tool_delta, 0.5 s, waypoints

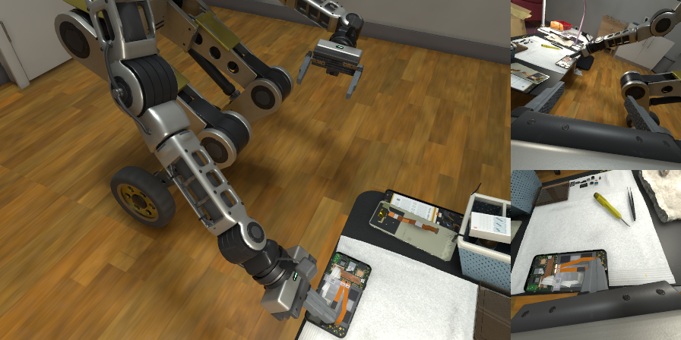R 121 624 285, 70 66 -28, -37 0 -93, 0. L 161 460 764, -39 29 -87, -92 -10 38, 110. Camera 917, 0 69 72, 100 1 0

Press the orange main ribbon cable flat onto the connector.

R524491427500499500582 L500500500
